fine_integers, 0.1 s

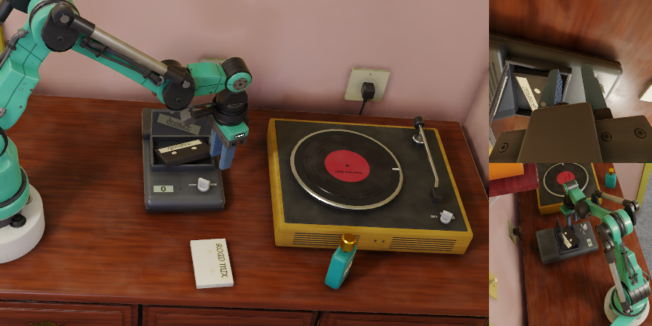R 355 -99 822, 1 7 -100, -12 -99 -7, 22. Camera -224 -772 1658, 50 53 -69, 79 -60 11
35491,-9926,82230,-30664,1912,-31,2212

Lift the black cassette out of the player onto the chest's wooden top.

35559,-9882,81775,-30293,779,-49,2220
